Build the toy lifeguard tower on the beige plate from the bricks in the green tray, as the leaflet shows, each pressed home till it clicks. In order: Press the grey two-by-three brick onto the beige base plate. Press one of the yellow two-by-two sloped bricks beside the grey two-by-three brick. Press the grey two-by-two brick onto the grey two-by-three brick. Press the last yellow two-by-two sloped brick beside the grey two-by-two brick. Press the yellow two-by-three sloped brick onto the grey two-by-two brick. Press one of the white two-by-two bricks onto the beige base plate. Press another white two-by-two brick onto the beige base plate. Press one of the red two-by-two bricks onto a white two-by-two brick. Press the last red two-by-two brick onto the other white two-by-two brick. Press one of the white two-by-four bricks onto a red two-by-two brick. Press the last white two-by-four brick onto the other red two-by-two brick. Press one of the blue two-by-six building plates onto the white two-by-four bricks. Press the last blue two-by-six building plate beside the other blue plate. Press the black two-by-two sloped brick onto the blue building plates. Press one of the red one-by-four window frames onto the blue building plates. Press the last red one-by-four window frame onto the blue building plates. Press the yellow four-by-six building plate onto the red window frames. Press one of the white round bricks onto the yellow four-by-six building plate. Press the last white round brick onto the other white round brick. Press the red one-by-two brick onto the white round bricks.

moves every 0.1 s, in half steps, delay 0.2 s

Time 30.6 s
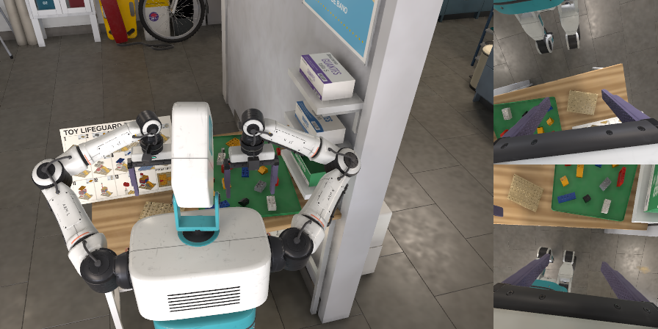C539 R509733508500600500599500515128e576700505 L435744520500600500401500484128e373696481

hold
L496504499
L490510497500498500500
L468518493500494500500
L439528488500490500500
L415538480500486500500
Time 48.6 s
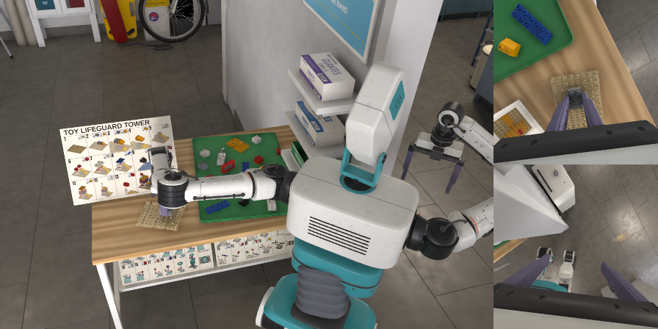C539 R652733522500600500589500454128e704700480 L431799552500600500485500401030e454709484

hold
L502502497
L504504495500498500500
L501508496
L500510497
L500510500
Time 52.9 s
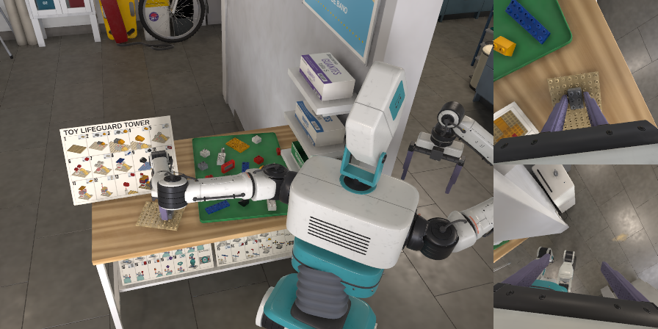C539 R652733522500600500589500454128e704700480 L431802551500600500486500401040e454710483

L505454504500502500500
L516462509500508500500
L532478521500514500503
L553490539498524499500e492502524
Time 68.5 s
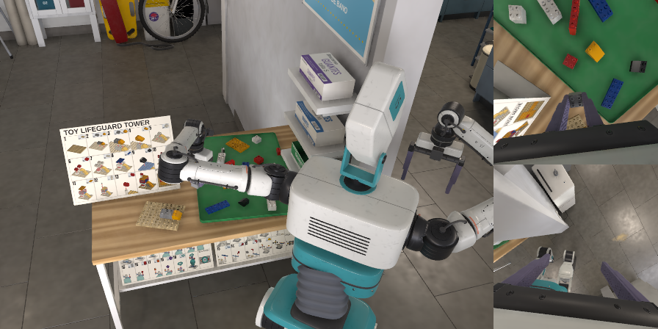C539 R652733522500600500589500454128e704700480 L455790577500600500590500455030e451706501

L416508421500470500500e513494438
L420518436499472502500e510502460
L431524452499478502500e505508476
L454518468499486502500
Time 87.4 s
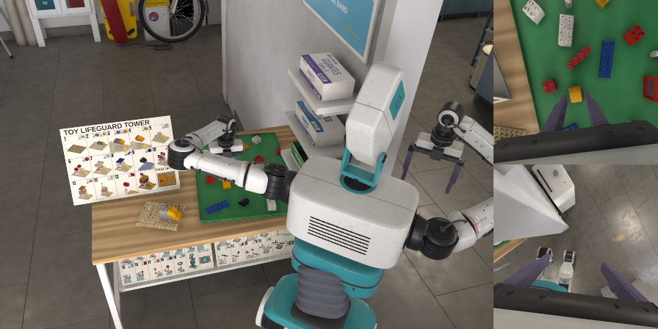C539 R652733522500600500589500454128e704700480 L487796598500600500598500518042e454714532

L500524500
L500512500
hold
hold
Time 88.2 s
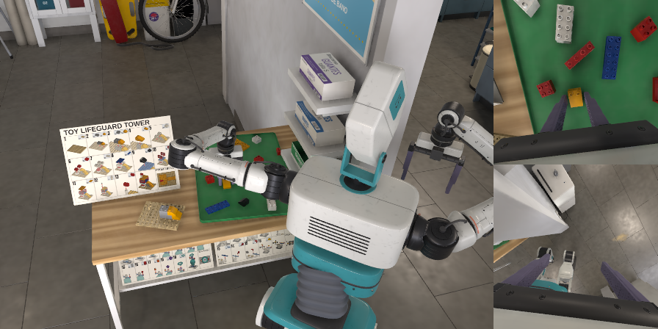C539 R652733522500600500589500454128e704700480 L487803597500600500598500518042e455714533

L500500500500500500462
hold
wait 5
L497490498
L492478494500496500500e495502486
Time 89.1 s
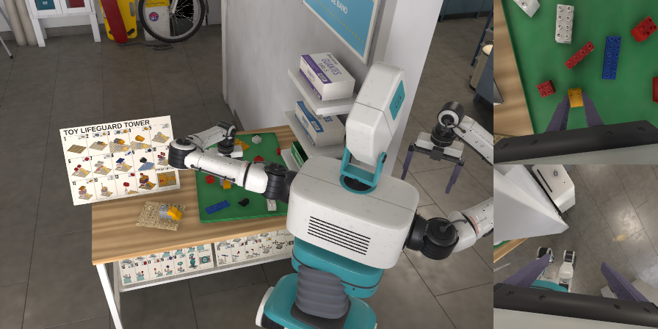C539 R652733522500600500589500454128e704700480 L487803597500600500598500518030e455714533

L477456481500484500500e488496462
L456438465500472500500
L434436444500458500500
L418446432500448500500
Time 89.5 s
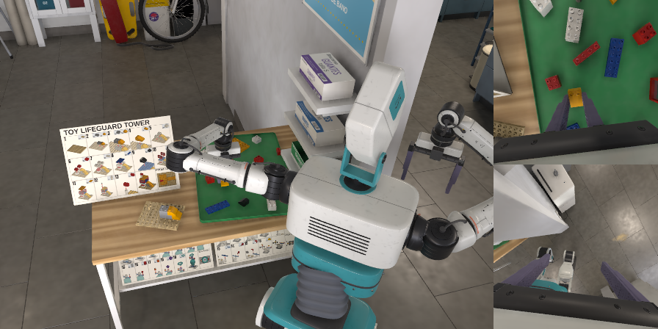C539 R652733522500600500589500454128e704700480 L481794593500600500596500529030e452713525

L410468426498442499500e494480404
L408488422497440500500e500486408
L408498422497440500500e507482416
L407500424499440502500e511486424
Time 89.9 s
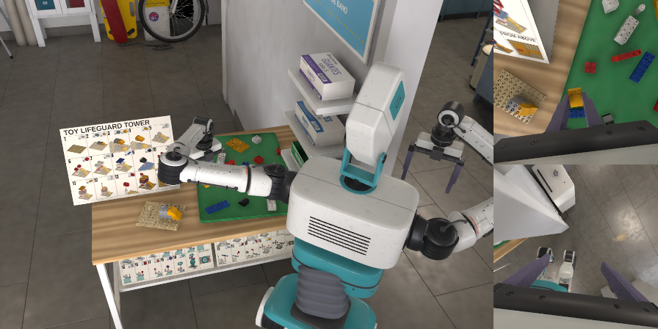C539 R652733522500600500589500454128e704700480 L462786577500600500575499567030e451708503

L407502424500440500500e515490426
L410506424500442500500e515494439
L418516432499448502500e512498457
L431524445499458502500e509502467
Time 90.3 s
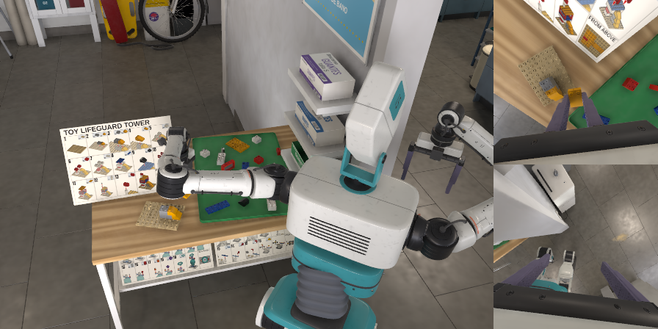C539 R652733522500600500589500454128e704700480 L442787560501600501537499593030e454705487

L456518462499472502500
L479508482499486502500
L492502494
hold
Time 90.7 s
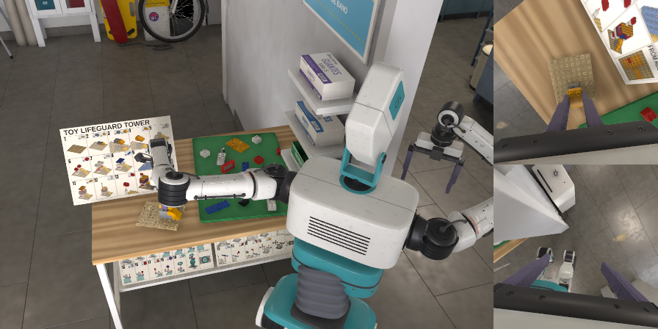C539 R652733522500600500589500454128e704700480 L431790551500600500515500599030e455706482

L500500500500500500500
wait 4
L499504502
L499506502
L500508500
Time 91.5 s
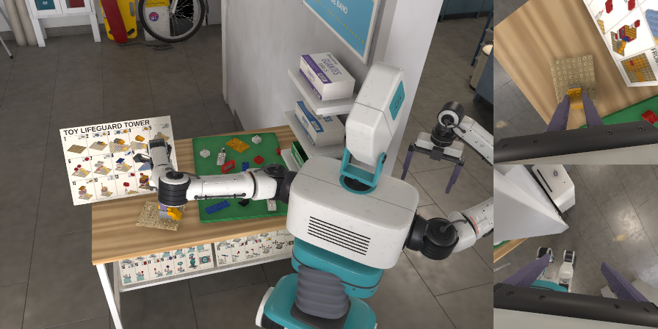C539 R652733522500600500589500454128e704700480 L431791551500600500515500599030e455706482

L500506500
L502504501
hold
L502502501
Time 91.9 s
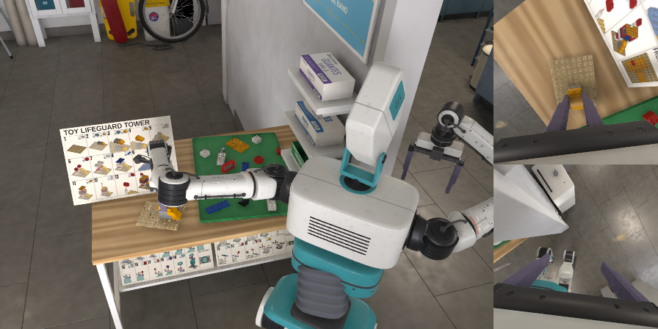C539 R652733522500600500589500454128e704700480 L431792551500600500514500599030e455706483

L503502500
L501502498
L500504497
L498504499
L498508499
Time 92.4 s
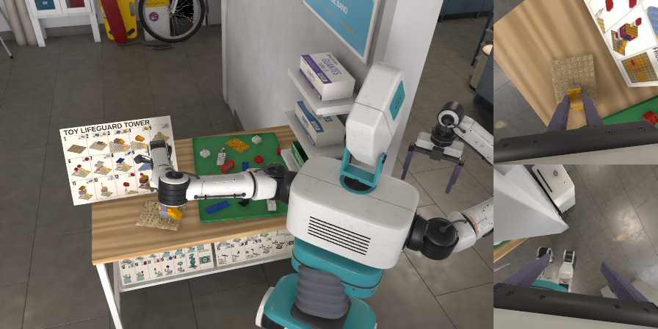C539 R652733522500600500589500454128e704700480 L431792551500600500515500599030e455706482

L498516499
L498524499
L498530499
L498532499
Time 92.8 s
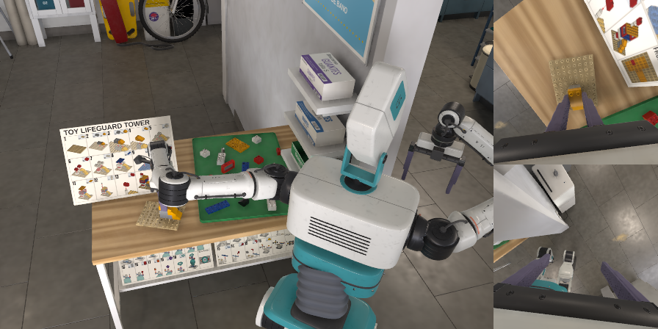C539 R652733521500600500589500454128e704700480 L431793551500600500515500599030e455706483

hold
L498530499
L498518499
L498506499e501504496
L498502499
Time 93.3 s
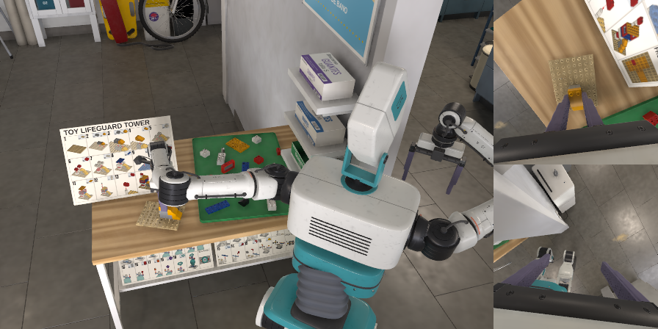C539 R652733521500600500589501454128e704700480 L431793551500600500515500599030e455706483

hold
hold
L500502500500500500515
L500502500500500500509
hold
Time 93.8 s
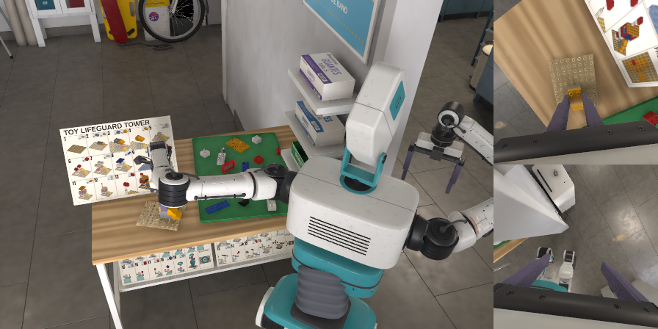C539 R652733522500600500589500454128e704700480 L431793551500600500515500599030e455707482

hold
hold
hold
hold
hold
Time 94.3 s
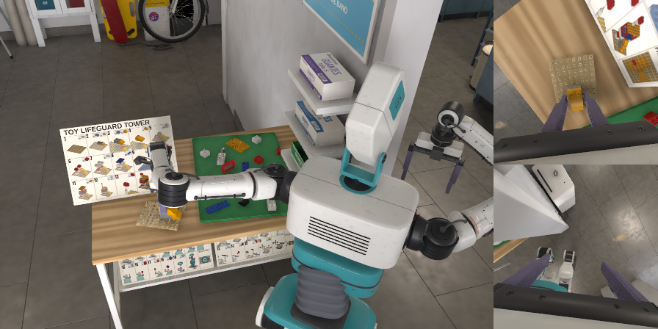C539 R652733522500600500589500454128e704700480 L431793551500600500515500599039e455707482

L500490500
L500480500
L500468500
L505462504
L519472519500504500500
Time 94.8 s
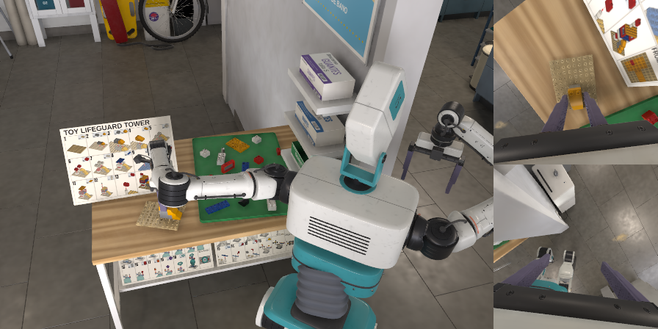C539 R652733522500600500589500454128e704700480 L431790551500600500515500599039e455705482

L535488533499508502503e494500518
L553498556500512503500
L564500575500516503500
L570500587500518503500e483504570
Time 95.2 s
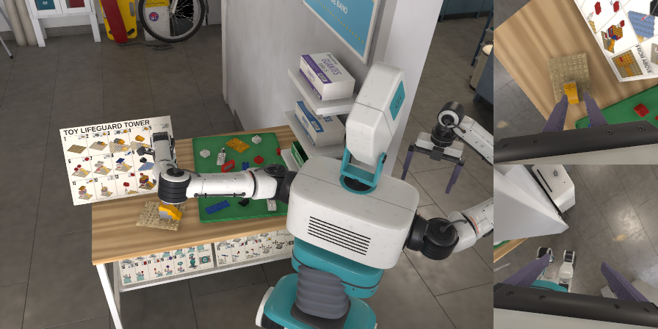C539 R652733522500600500589500454128e704700480 L437785557499600500519500598039e454704486

L568502593500518503500e484514583
L560502597502518504500e488518591
L553500601502518504500
L546500606503518502500
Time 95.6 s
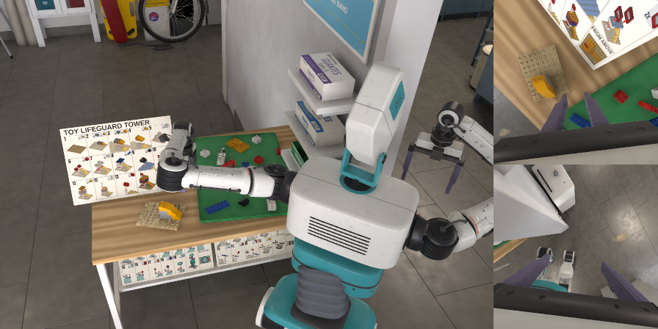C539 R652733522500600500589500454128e704700480 L452785576497600501532501595042e451706504

L539500608503518502500
L529500613502518504500
L520502614502518504500
L512506615505518504500
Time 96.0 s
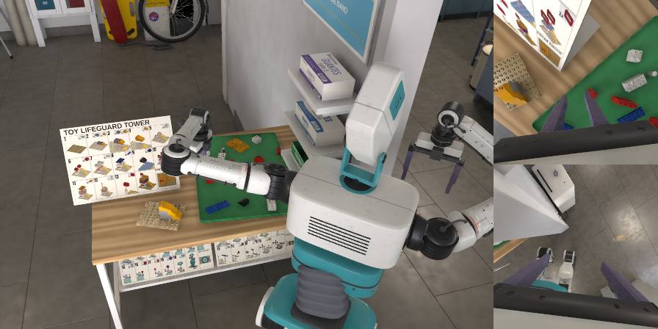C539 R652733522500600500589500454128e704700480 L461785600494600502545500589042e453711528

L505512615505520504500
L495526615504518505500
L489538613504518505500
L485538601505516504500
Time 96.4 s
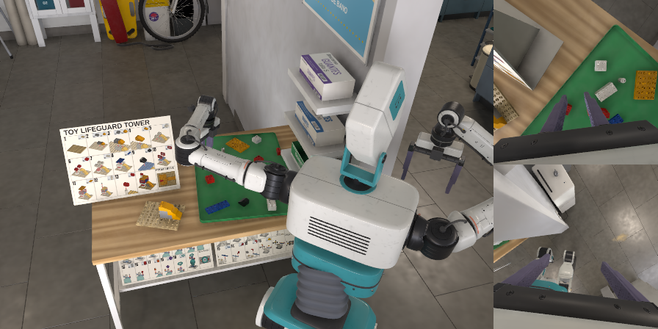C539 R652733522500600500589500454128e704700480 L464787625493600504557500582042e463721550

L483532584506514505500
L485518554
L489506529504504505500
hold
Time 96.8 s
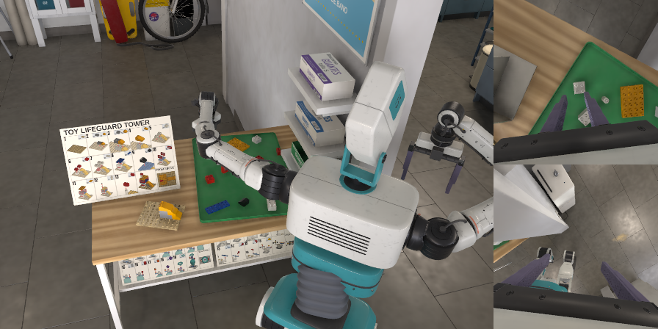C539 R652733522500600500589500454128e704700480 L462795645493600506566500575042e479727567

hold
hold
hold
hold
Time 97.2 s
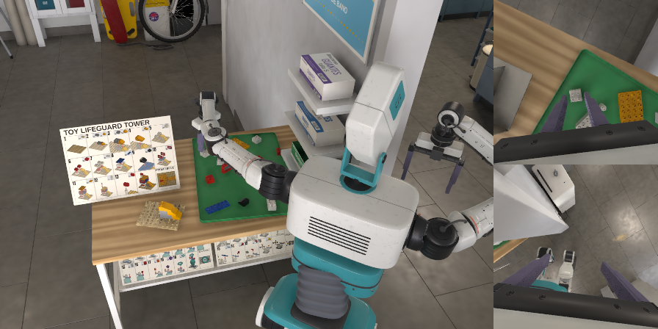C539 R652733522500600500589500454128e704700480 L461795647491599508566500575042e480727568

hold
hold
L500520500
L498538499
L499538502
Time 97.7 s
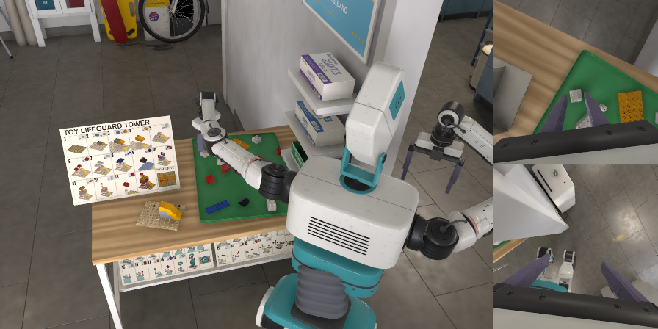C539 R652733522500600500589500454128e704700480 L460797647491599508566500575042e480728568

L499526502
L502512501
hold
L500500500
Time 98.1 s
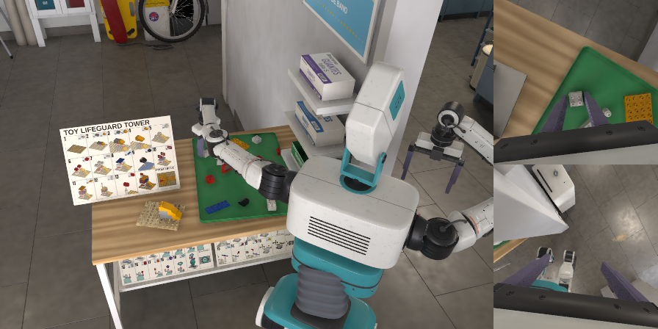C539 R652733522500600500589500454128e704700480 L460803647491599508566500575042e482730568

L498500499500500500460
L500500500500500500460
L500500500500500500460
hold
hold
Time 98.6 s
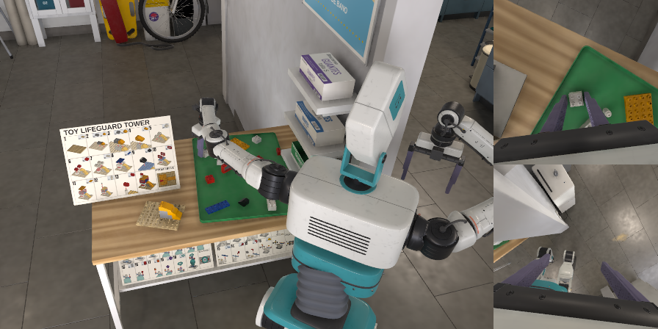C539 R652733522500600500589500454128e704700480 L460803647491599508566500575042e481730568

L500500500500500500490
L500500500500500500490
L500500500500500500490
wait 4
L501492498
L501480496
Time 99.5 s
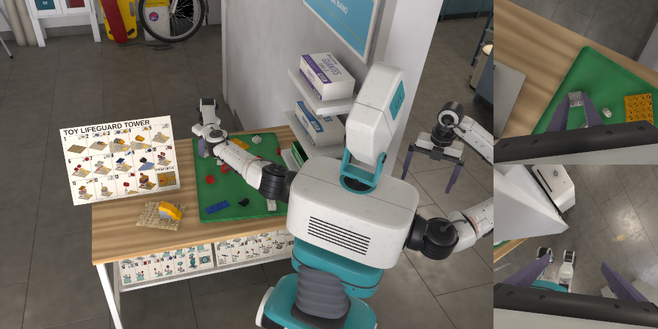C539 R652733522500600500589500454128e704700480 L460803647491599508566500575030e481730568

L501458481500496500500
L501440461500494497500
L501432431500490497500
L500434408498488499500
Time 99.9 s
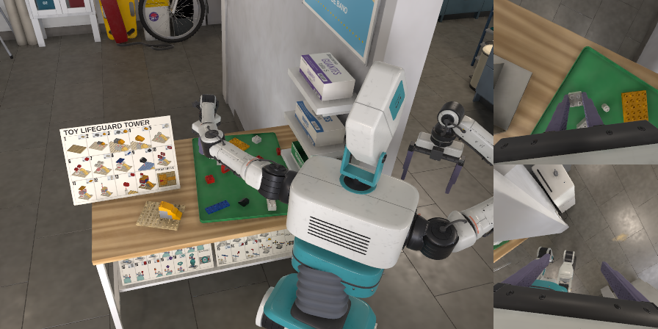C539 R652733522500600500589500454128e704700480 L461794643490599508565500576030e474727563

L497450393498486499500
L493470385497484498500e437454397
L485486382497482498500e451460394
L479496383498482496500
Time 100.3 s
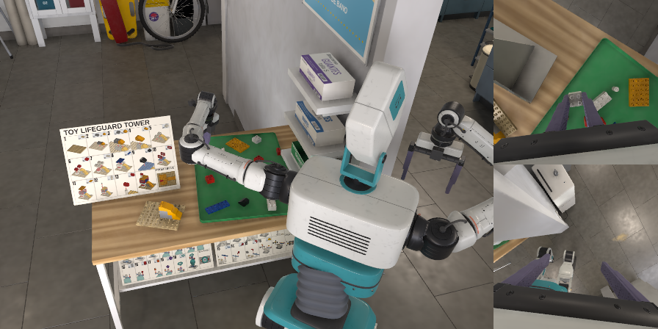C539 R652733522500600500589500454128e704700480 L460783621489599508556500583030e458717541

L473500385497482498500
L467502386498482499500
L457502389498484499500e490474396
L449500393498484499500e497480399
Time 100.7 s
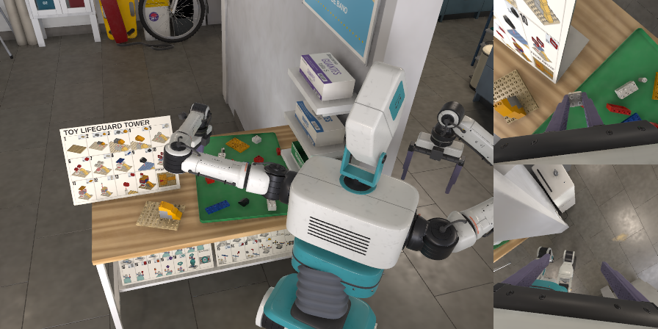C539 R652733522500600500589500454128e704700480 L454783596489599506544500590030e451708517

L444500397498482499500e505482402
L439500401498482499500e511484411
L433500406498484499500e515490419
L428500409500484500500e517494430
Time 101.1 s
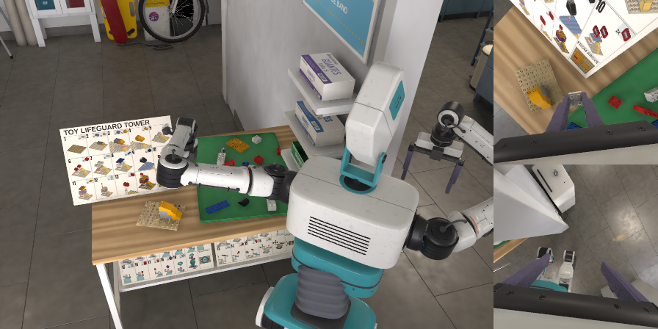C539 R652733522500600500589500454128e704700480 L442783573489599504532500595030e452704496

L424500414499484502500e518494439
L420502419499484502500e516500452
L428514432500486500500e510508466
L440528446500488500500e504512481
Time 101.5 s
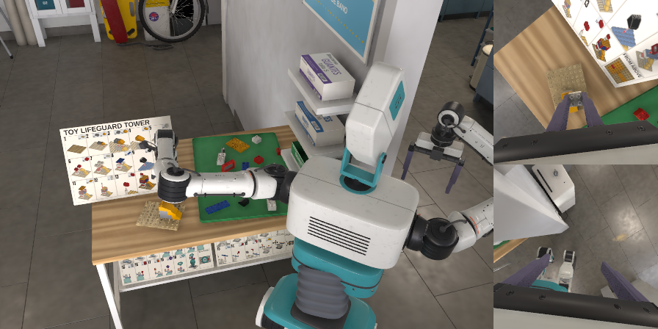C539 R652733522500600500589500454128e704700480 L425783554488599503521500598030e456703481

L462542467499492502500e498516496
L481552486e495520504
L494554495e495522504
L498548499
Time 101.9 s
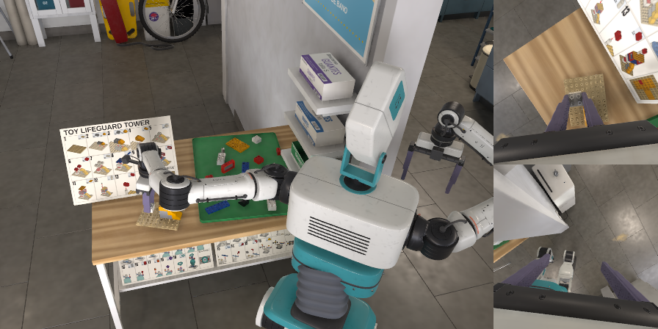C539 R652733522500600500589500454128e704700480 L416792546488599502515500599030e456707479

L502532501
L502518501
hold
hold
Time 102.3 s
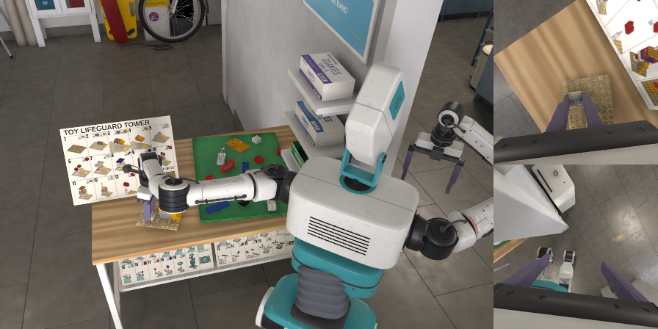C539 R652733522500600500589500454128e704700480 L416800546488599502515500599030e455710480

hold
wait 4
L499504502
L499506502
L499508502
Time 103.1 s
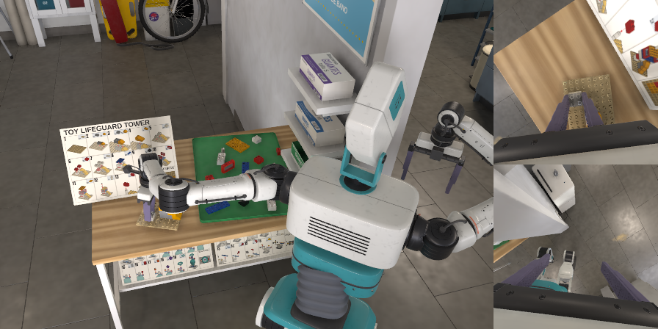C539 R652733522500600500589500454128e704700480 L416800546488599502515500599030e455710480

L500506500
L502504501
hold
L502502501
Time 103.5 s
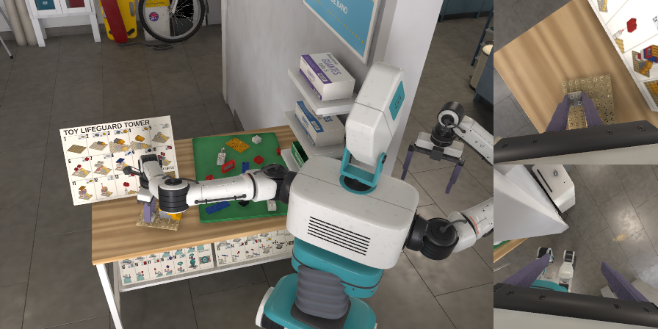C539 R652733522500600500589500454128e704700480 L416801546488599502515500599030e455710480

L503502500
L501502498
hold
L498504499
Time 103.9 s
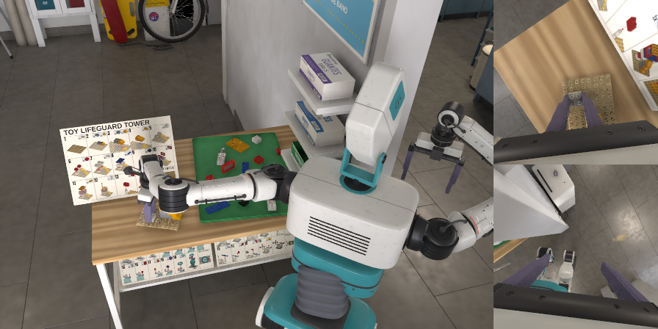C539 R652733522500600500589500454128e704700480 L416801546488599502515500599030e455710480

L497506500
L497516500
L497526500
L497524500
hold
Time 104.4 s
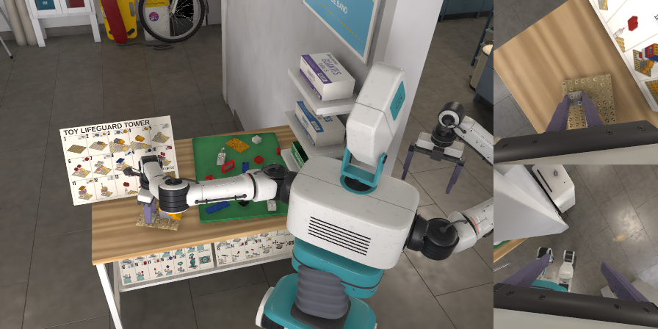C539 R652733521500600500589500454128e704700480 L416802546488599502515500599030e455711481

L498512499
L500502500
L500500500
hold
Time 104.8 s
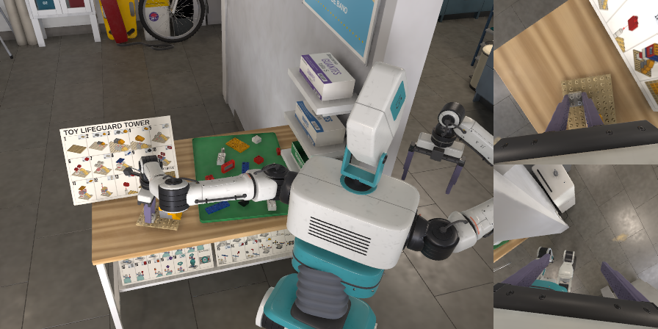C539 R652733522500600500589500454128e704700480 L416802546488599502515500599030e455710481

hold
L500500500500500500514
L500500500500500500509
hold
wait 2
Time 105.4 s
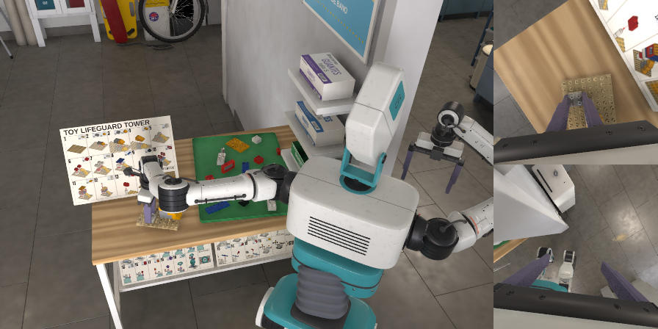C539 R652733522500600500589500454128e704700480 L416802546488599502515500599044e455710481

hold
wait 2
L500490500
L500476500e503498492
L502454501
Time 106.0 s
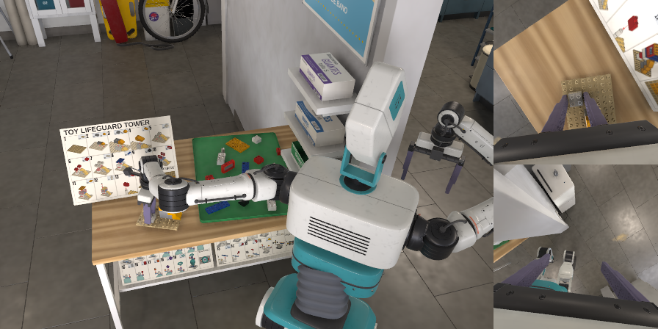C539 R652733522500600500589500454128e704700480 L416801546488599502515500599039e455710480

L506438509500502500500
L519434529500506500500
L536444552500508500504
L554468575499512502500e489490539
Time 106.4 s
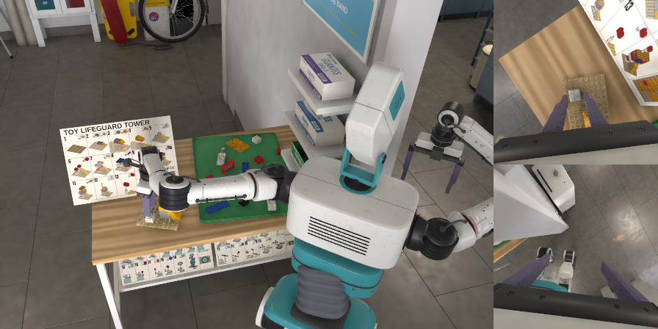C539 R652733522500600500589500454128e704700480 L418789548488599502517500599039e456706480

L568488590499514502500e483500557
L572498598502514501500e482504569
L573500601502514501500e484506575
L573500601502516501500e487510585
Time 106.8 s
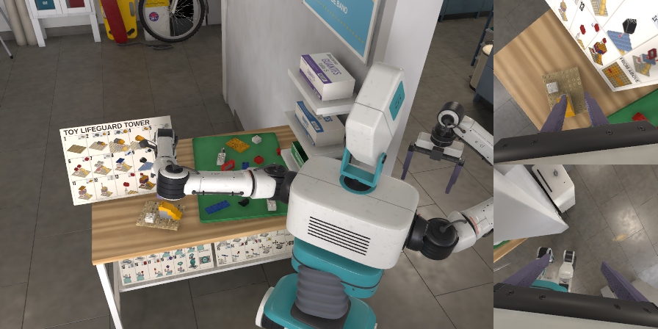C539 R652733522500600500589500454128e704700480 L432785567487599503526500596043e453704492

L574500599500516503500e492514586
L574500599500516503500e496518589
L574500599502516501500e503522594
L573500601502516501500e510526597
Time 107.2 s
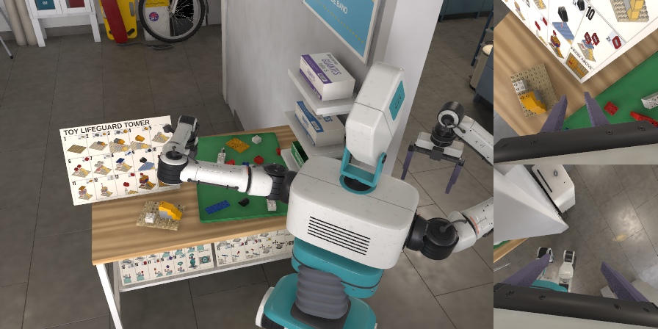C539 R652733522500600500589500454128e704700480 L448785589486599505538501593043e451707512

L573500601502516501500e518530597
L573500601503516502500e523538594
L574500599503514502500
L573500601503514502500
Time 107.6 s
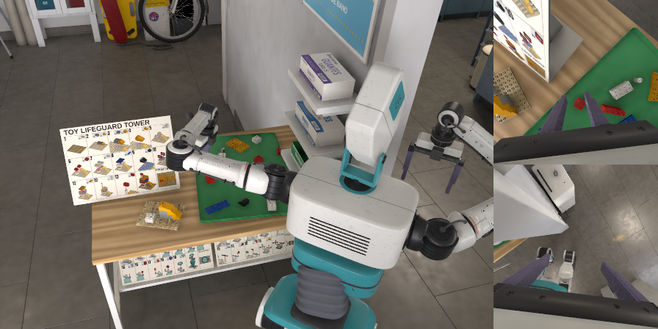C539 R652733522500600500589500454128e704700480 L464785611485599507549501587043e455715534

L572502598503516502500
L574504599503516502500
L572508598503516502500
L564518589503514502500
